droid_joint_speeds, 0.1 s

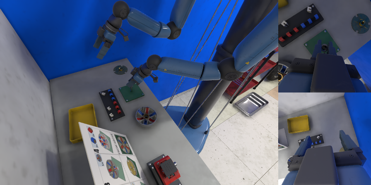R joints 5 8 114 0 -84 0, 590 -260 265, 61 -5 -79, -9 -100 0, 94. L joints -43 7 82 1 -54 -1, 468 -145 83, 42 -40 -81, -69 -72 0, 23. Torso joints 845. Base. Camera 681 405 681, -29 -58 -76, -90 43 1

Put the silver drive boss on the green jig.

[0.00, 0.00, 0.00, 0.00, 0.00, 0.00, 0.00, 0.00, 0.05, -0.34, 0.00, 0.29, 0.00, 0.86, 0.000, 0.000, 0.000, 0.00]
